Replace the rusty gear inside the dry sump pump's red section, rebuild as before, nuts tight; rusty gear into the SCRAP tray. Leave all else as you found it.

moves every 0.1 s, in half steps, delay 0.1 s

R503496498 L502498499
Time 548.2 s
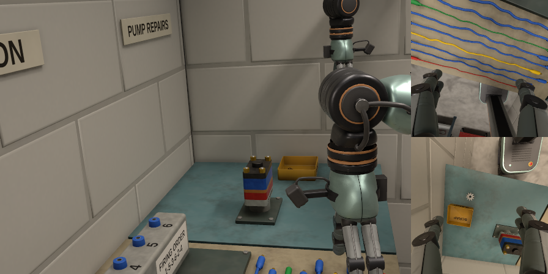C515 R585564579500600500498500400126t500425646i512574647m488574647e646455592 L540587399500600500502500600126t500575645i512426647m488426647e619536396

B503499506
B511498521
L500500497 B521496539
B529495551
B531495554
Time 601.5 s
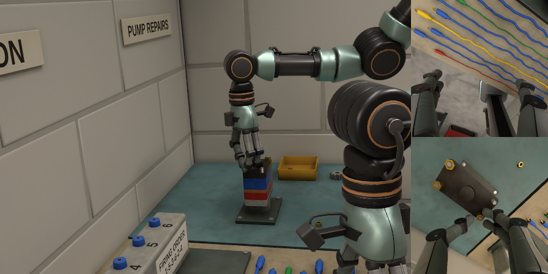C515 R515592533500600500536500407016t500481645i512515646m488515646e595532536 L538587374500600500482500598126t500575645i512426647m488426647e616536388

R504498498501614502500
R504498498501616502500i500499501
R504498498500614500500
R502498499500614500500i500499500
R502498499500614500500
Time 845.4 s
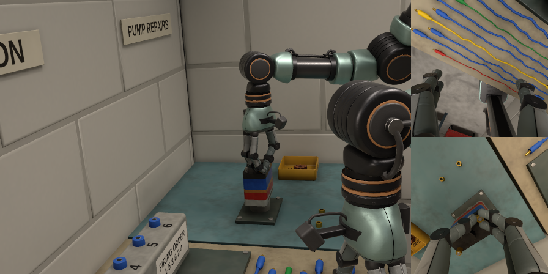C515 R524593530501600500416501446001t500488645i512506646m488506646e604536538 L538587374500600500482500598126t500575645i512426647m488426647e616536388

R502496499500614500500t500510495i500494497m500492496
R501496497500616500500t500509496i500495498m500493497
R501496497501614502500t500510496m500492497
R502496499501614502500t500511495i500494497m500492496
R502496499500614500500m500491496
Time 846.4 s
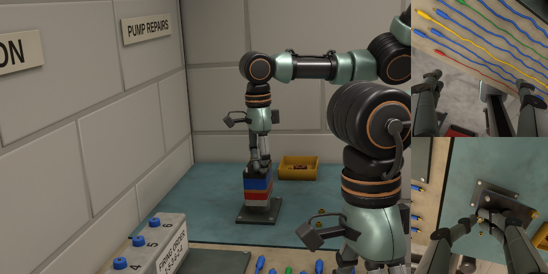C515 R524593530500600500500500600001t500488645i512506645m488506646e604536538 L538587374500600500482500598126t500575645i512426647m488426647e616536388

R502496499500616500500
R502496499500616500500t500510496i500495498m500492497
R502496499500604500500t500511495i500494498m500491496
R503496501500586500500t500510496i500495498m500493497
R503498503502552499500t500512494i500491496
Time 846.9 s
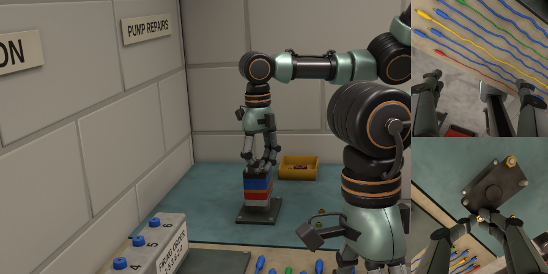C515 R524593530500600499586500552002t500487645i512508646m488504645e604536537 L538587374500600500482500598126t500575645i512426647m488426647e616536388

R503498501500520500500t500507497i500493497m500497499
Rt500508497
Rt500507497
hold
hold
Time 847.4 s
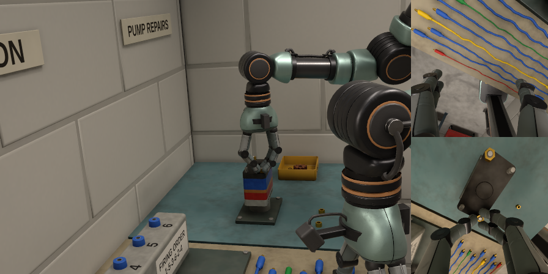C515 R524593530500600500595500530000t500488645i512507646m488504645e604536538 L538587374500600500482500598126t500575645i512426647m488426647e616536388

R503496501t500504499i500497499m500498499
R503494501500492500500t500500501i500499500m500499500
R503492501500462500500t500499500i500501500m500502500
R502490499501430502500t500498499i500503500m500503500
R502492499501406502500t500497499i500504500m500504500
R504496498500392500500t500496499i500504499m500505500
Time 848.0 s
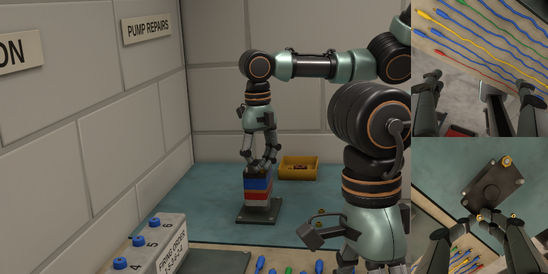C515 R524592530500600500579500562005t500486645i512510647m488506645e604536538 L538587374500600500482500598126t500575645i512426647m488426647e616536388

R502500499500386500500t500499500
R502500499500388500500i500504500m500506500
R504498498500384500500t500500501m500505501
R504496498500384500500m500505501
R504496498500384500500
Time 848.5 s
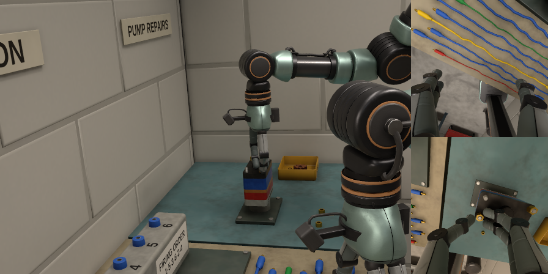C515 R524592530500600500476500597014t500483645i512515646m488514646e604536538 L538587374500600500482500598126t500575645i512426647m488426647e616536388

R504498500500384500500
R503498501500386500500
R503498501500386500500
R502498499500388500500
R502498499500386500500
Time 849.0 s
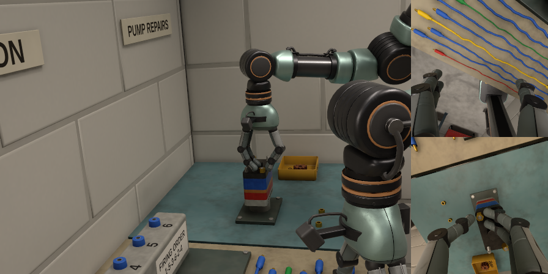C515 R524592530500600500406500535015t500483646i512515646m488516646e604536538 L538587374500600500482500598126t500575645i512426647m488426647e616536388

R502498499500386500500
R503498501500386500500
R503498501500384500500
R503498501500386500500
R502498499500384500500
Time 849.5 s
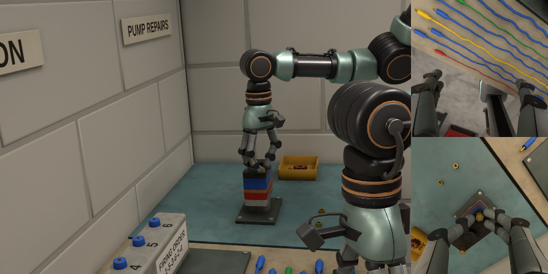C515 R524592530500600500424500436015t500483646i512515646m488516646e604536538 L538587374500600500482500598126t500575645i512426647m488426647e616536388

R502498499500384500500
R502498499500386500500
R502496499500386500500
R502496499500386500500
R500498500500388500500
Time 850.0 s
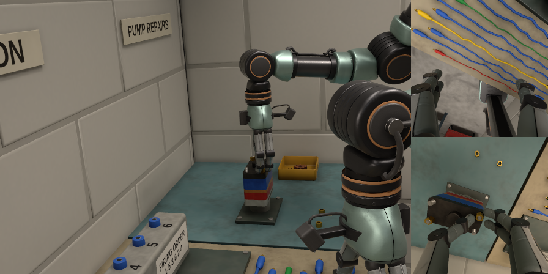C515 R524592530500600500520500402015t500483646i512515646m488516646e604536538 L538587374500600500482500598126t500575645i512426647m488426647e616536388

R502498499500398500500
R501498497500412500500
R502502499500442500500
R502504499501468502500
hold
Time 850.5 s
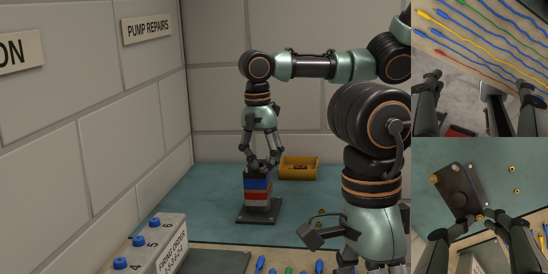C515 R524592530500600500582500442015t500483646i512515646m488516646e603536538 L538587374500600500482500598126t500575645i512426647m488426647e616536388

R504500498500498500500
hold
R502498499
R503498501500504500500t500505500i500497500m500497500
R503498501500516500500i500496500m500496500
R503498501500528500500t500505500i500496500m500496500
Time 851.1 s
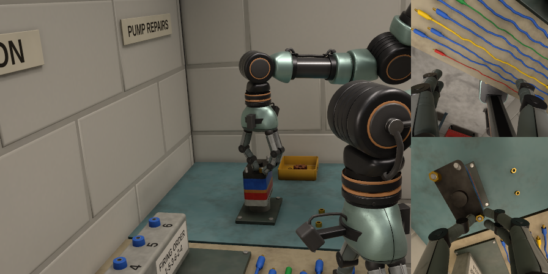C515 R524593530500600500582500443012t500485646i512514646m488514646e604536538 L538587374500600500482500598126t500575645i512426647m488426647e616536388

R502498499500524500500t500500499i500496500m500496500
Ri500496500m500496500
R504498498500504500500i500496500m500496500
R504498498500508500500i500495500m500496500
R502498499500536500500t500499500i500495500m500496500
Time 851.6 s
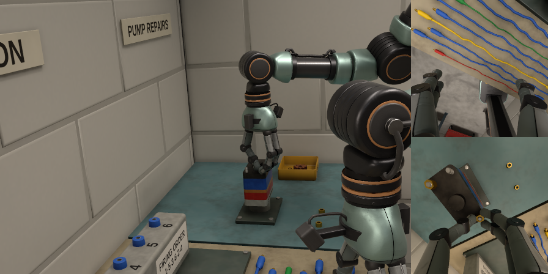C515 R524593530500600500573500431006t500486645i512509647m488509646e604536538 L538587374500600500482500598126t500575645i512426647m488426647e616536388

R503498501500568500500t500501500i500499500m500499500
R503498501500590500500t500506498i500497498m500497498
R502498499500604500500t500510496i500495497m500494497
R502498499500610500500i500494497m500493497
R502498499500610500500t500510496i500494497m500493497
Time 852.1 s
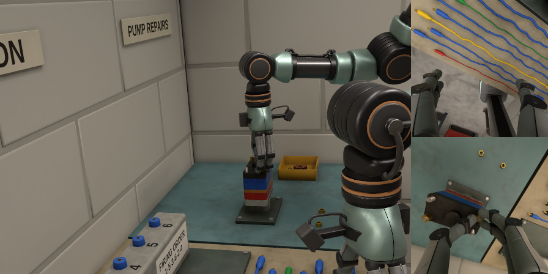C515 R524593530500600500508500400002t500487645i512506646m488507646e604536538 L538587374500600500482500598126t500575645i512426647m488426647e616536388

R504496498503612501500t500507497i500496498m500495497
R504496498502612499500m500494497
R502498499500610500500t500508497i500495498m500493497
R502496499500610500500t500510496m500492496
R502496499501612502500t500508497m500493497
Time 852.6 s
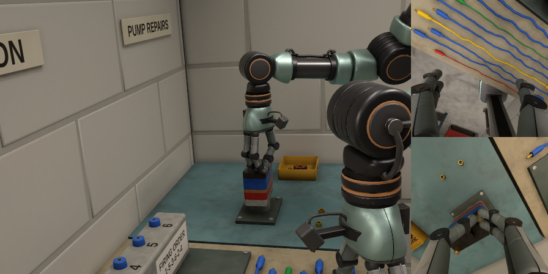C515 R524593530501600500419500442001t500488644i512505645m488507646e604536538 L538587374500600500482500598126t500575645i512426647m488426647e616536388

R501496497501610502500t500509496i500494498m500492497
R501496497500608500500t500510495i500494497m500492496
R502496499500612500500t500506498i500497499m500494498
R502496499500612500500t500507497i500496498m500493497
R502496499501610502500t500509496
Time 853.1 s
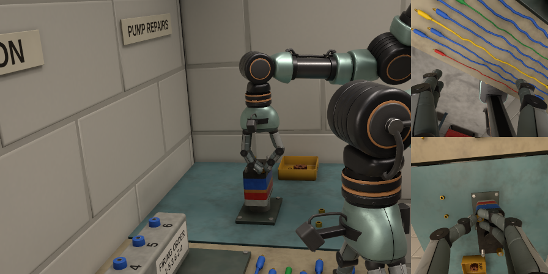C515 R524593530500600500408500539002t500487645i512505646m488507646e604536538 L538587374500600500482500598126t500575645i512426647m488426647e616536388

R502496499501612502500t500510495i500494497m500491496
R502496499500610500500
R502496499500610500500t500510496i500495498
R502496499500608500500t500511496i500494498m500490496
R502496499500610500500t500507498i500497499m500493497
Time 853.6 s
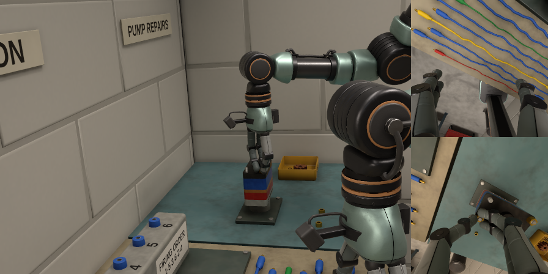C515 R524593530500600500486500599001t500488644i512505646m488507646e604536538 L538587374500600500482500598126t500575645i512426647m488426647e616536388

R502496499500610500500
R502498499500610500500t500507497
R502498499500610500500
R502496499500598500500
R502496499502582499500
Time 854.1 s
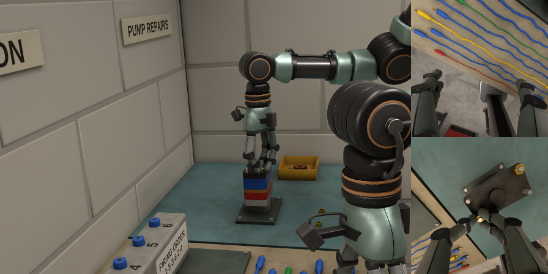C515 R524593530500600499576500565002t500488645i512505646m488507646e604536538 L538587374500600500482500598126t500575645i512426647m488426647e616536388

R504498498502550499500
hold
Rt500508497m500490496
Rt500510495i500496498m500489495
Rt500508496m500492496
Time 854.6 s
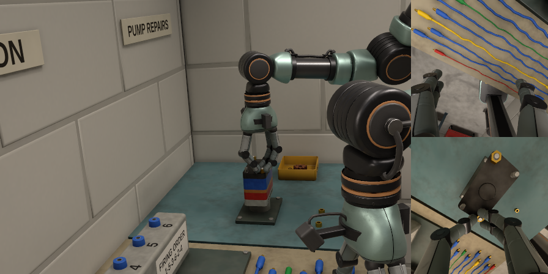C515 R524593530500600500592500539001t500488645i512505646m488508646e603536537 L538587374500600500482500598126t500575645i512426647m488426647e616536388

Rt500503499i500499500m500497499
R504496498500498500500t500499500i500501500m500501500
Rt500498500i500503500m500503500
R504494498500496500500t500497500i500504500m500504500
R504484498t500496500i500505500m500504500
R504474498t500494500i500511500m500507500
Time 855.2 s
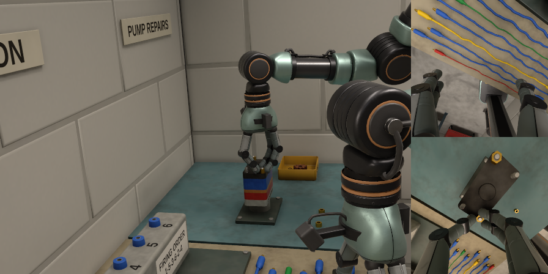C515 R524593530501600500591499541006t500485645i512507646m488510646e603536537 L538587374500600500482500598126t500575645i512426647m488426647e616536388

R502470499t500497500i500510500m500505500
R502474499t500500501i500506501
R500482500t500501500
Rt500501500
hold
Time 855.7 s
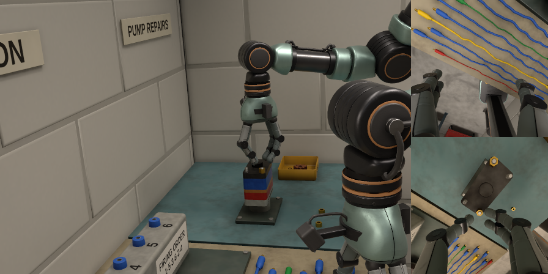C515 R524587530500600500591500541018t500481646i512517646m488516646e603535539 L538587374500600500482500598126t500575645i512426647m488426647e616536388

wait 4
Rt500497501i500503501m500503501
Rt500484505i500516504m500517504
Rt500466505i500536504m500537504
Rt500453500i500547500m500547500
Rt500462496i500539496m500538496
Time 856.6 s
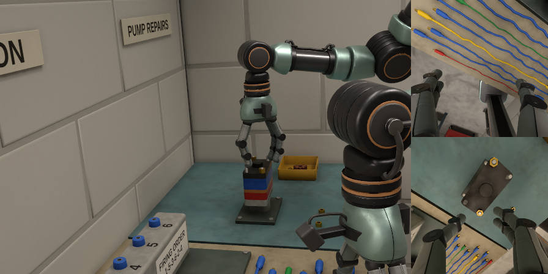C515 R524587530500600500591499541067t500458651i512541652m488542651e603535539 L538587374500600500482500598126t500575645i512426647m488426647e616536388

Rt500476495i500524495m500524495
Rt500488497
Rt500495499
Rt500499499
R507502497500492500500t500509500i500492500m500492500
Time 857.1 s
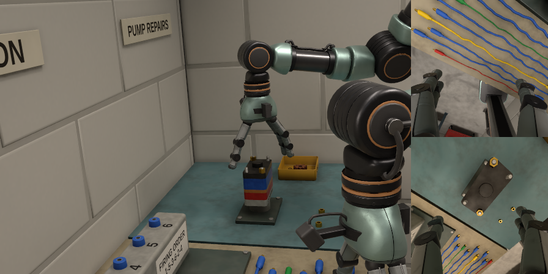C515 R524587530500600500591499541126t500425646i512573647m488573647e603535539 L538587374500600500482500598126t500575645i512426647m488426647e616536388

R515510494500480500500t500512499i500489500m500488500
R528526488498456501500t500511499i500489499m500489499
R544544481498428501500t500508499i500490499m500489499
R557560475501406502500t500506500i500489500m500489500
R564568472501394502500t500506500i500488500m500487500
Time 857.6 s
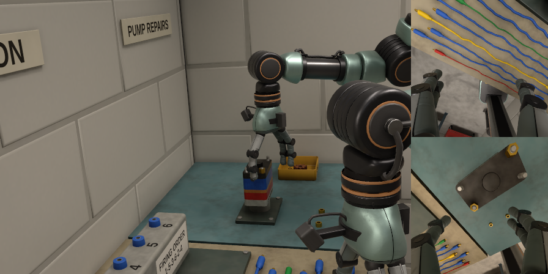C515 R531594527500600500567500574101t500440645i512558647m488557646e608538538 L538587374500600500482500598126t500575645i512426647m488426647e616536388

R569572468500386500500t500506500i500488500m500487499
R567570469500386500500t500507500i500488495m500488494
R566570471500388500500t500508500i500488490m500487488
R561566474500396500500t500509500i500487485m500488486
R553556477500410500500t500509496i500489489m500489490
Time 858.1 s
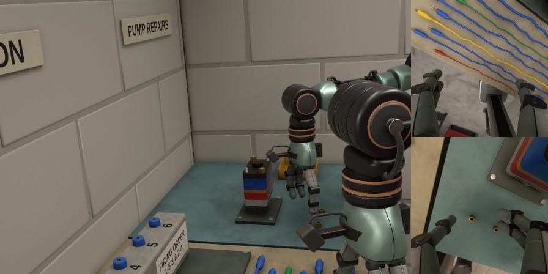C515 R548614519500600500470500596069t500450646i512537639m488536638e625543532 L538587374500600500482500598126t500575645i512426647m488426647e616536388

R537536484500438500500t500509492i500490494m500490496
R522520490500462500500t500509488i500490498m500491498
R509508496t500512487i500494499m500494499
R502500499500496500500t500510492i500495500m500496500
Rt500508496i500497500
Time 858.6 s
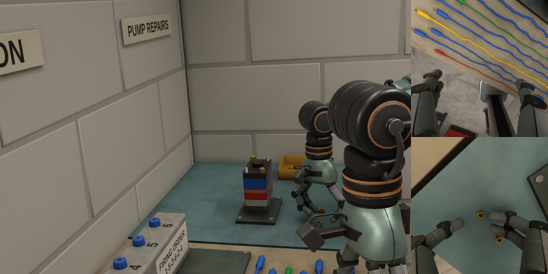C515 R555622516500600500435500576038t500467632i512523631m488523630e632545528 L538587374500600500482500598126t500575645i512426647m488426647e616536388

Rt500506499m500498500
Rt500505500m500499500
R503498501t500504500
Rt500505499i500497499m500498499
Rt500501500i500499500m500499500
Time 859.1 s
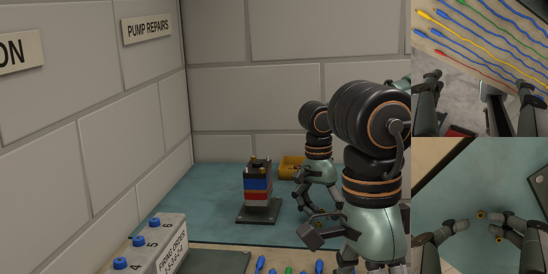C515 R555621516500600500434500575028t500476629i512521631m488521631e632545528 L538587374500600500482500598126t500575645i512426647m488426647e616536388

Rt500503499i500497499m500497499
Rt500501500i500501500m500501500
R500500500
R497506499500498500500
R497514497500496500500
R499520498
R502522499
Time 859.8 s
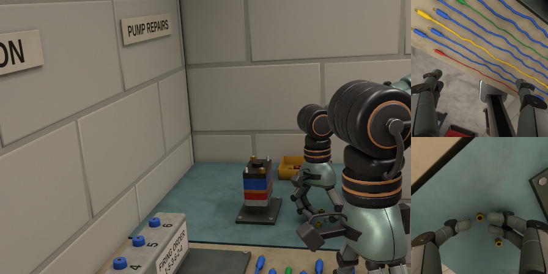C515 R554624516500600500433500574025t500479629i512520630m488521630e631545527 L538587374500600500482500598126t500575645i512426647m488426647e616536388

R504520498
R502512499
hold
hold
Rt500502500i500498500m500498500
Rt500505500i500495500m500495500
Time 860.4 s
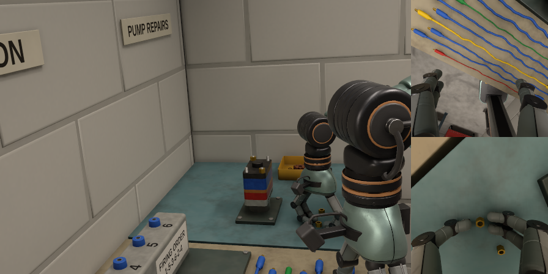C515 R554628516500600500433500574025t500479629i512520630m488521630e629545526 L538587374500600500482500598126t500575645i512426647m488426647e616536388

hold
Rt500504500i500495500m500495500
Ri500495500m500495500
Rt500503500i500495500m500495500
Rt500503500i500495500m500495500
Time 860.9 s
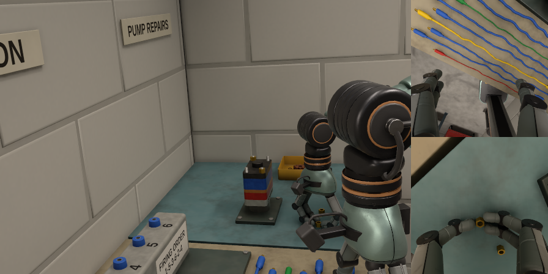C515 R554628516500600500433500574012t500484629i512513630m488514630e630545526 L538587374500600500482500598126t500575645i512426647m488426647e616536388

Rt500503500i500495500m500495500
Rt500504500i500495500m500495500
Rt500501500i500495500m500495500
Ri500499500m500498500
Rt500502499i500499499m500499499
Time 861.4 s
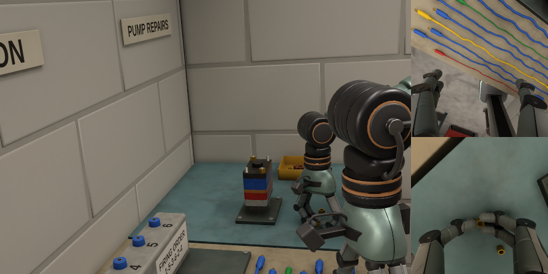C515 R554627516500600500433500574004t500487630i512507631m488508631e630545526 L538587374500600500482500598126t500575645i512426647m488426647e616536388

Rt500504497i500498498m500499498
Ri500498498
Rt500504498i500497498m500497498
Rt500503499m500497499
Ri500497499
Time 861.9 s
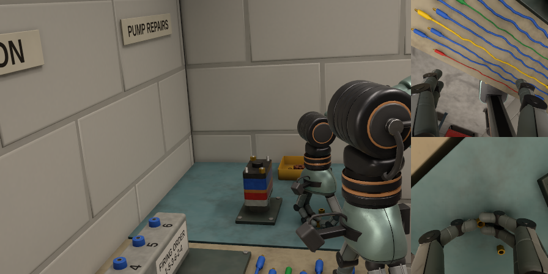C515 R554628516500600500433500574003t500488628i512507630m488508630e630545526 L538587374500600500482500598126t500575645i512426647m488426647e616536388

hold
R502494499
R502488499
R503478501
R503466501
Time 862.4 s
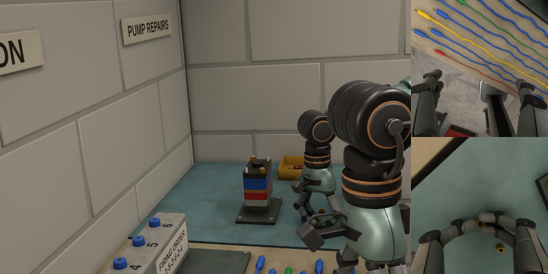C515 R554626516500600500433500574002t500488629i512507631m488508631e630545526 L538587374500600500482500598126t500575645i512426647m488426647e616536388

R498446501
R493426503
R478412510500504500500
R463406516500510500500
R443410525500514500500
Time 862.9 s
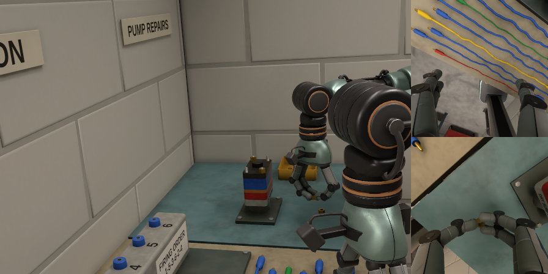C515 R551608517500600500435500576002t500488629i512507631m488508631e630544531 L538587374500600500482500598126t500575645i512426647m488426647e616536388

R428416531500518500500
R416428537500518500500
R406442541500518500500
R408460540500518500500
R419478535500516500500
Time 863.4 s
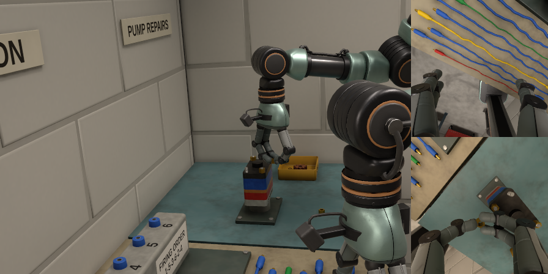C515 R529589527500600500448500585002t500488629i512507631m488508631e610538538 L538587374500600500482500598126t500575645i512426647m488426647e616536388

R436494528500512500500
R456510519501508502500
R476520510501504502500
R493522503
R500514500
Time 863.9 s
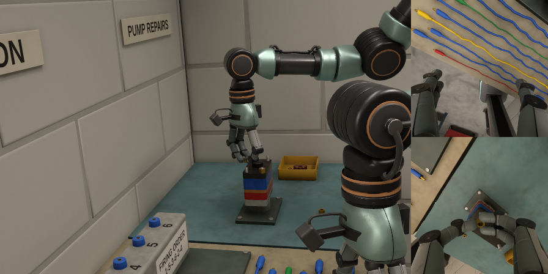C515 R515591532501600500455501589002t500488629i512507631m488508631e595533536 L538587374500600500482500598126t500575645i512426647m488426647e616536388

R502504499
hold
hold
R502504499
R502510499
R502512499
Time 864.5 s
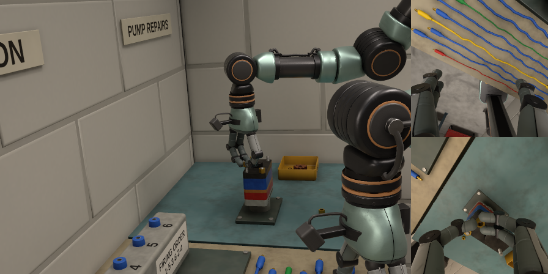C515 R515593532500600500455500589002t500488629i512507631m488508631e595533535 L538587374500600500482500598126t500575645i512426647m488426647e616536388

R504510498
R504506498
hold
hold
Rt500502499i500498499
Rt500501500i500499500m500499500
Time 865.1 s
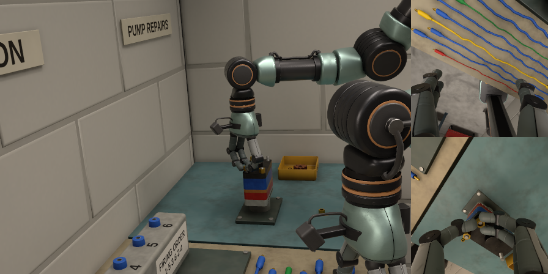C515 R515596532500600500455500589002t500488629i512507631m488508631e595533534 L538587374500600500482500598126t500575645i512426647m488426647e616536388

Rt500499500i500501500m500501500
Rt500498500i500502500m500502500
R502498499t500497500i500504500m500504500
R502496499t500496500i500505500m500505500
R502484499t500491501i500513500m500512500
R504472500t500494500i500510500m500510500
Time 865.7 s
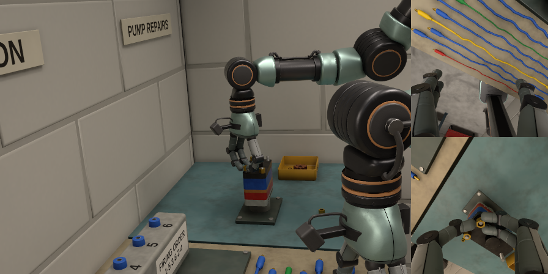C515 R515596532500600500455500589010t500485629i512511631m488512631e595533534 L538587374500600500482500598126t500575645i512426647m488426647e616536388

R513464501500494500500t500496500m500506500
R527462501500484500500i500502500
R551476502500470500500
R572494501500456500500
R595514502500438500500
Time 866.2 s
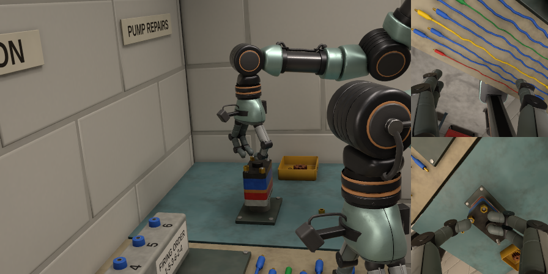C515 R523588532500600500441500581025t500478629i512521631m488521631e605535541 L538587374500600500482500598126t500575645i512426647m488426647e616536388

R607530501500422500500
R606552502499418498500
R597572502499416498500
R583580501500422500500
R576584500500428500500
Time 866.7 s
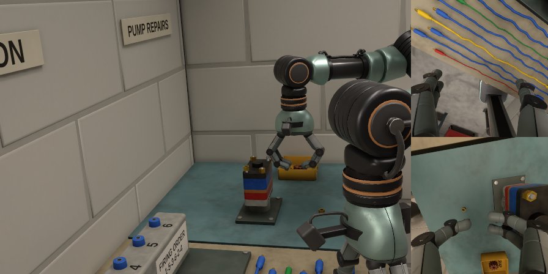C515 R547599533500600500404500528025t500478629i512521631m488521631e625537549 L538587374500600500482500598126t500575645i512426647m488426647e616536388

R558578499500442500500
R541570500500458500500
R524552500500478500500
R511534500500492500500
R502516499
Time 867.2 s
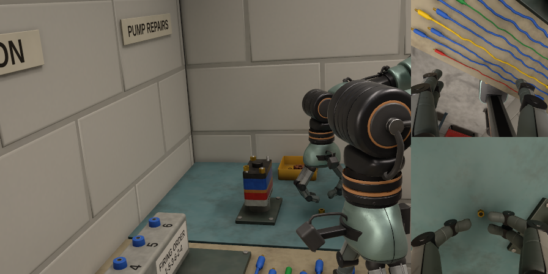C515 R561619533500600500402500482025t500478629i512521631m488521631e637539545 L538587374500600500482500598126t500575645i512426647m488426647e616536388

hold
R502498499
hold
hold
hold
hold
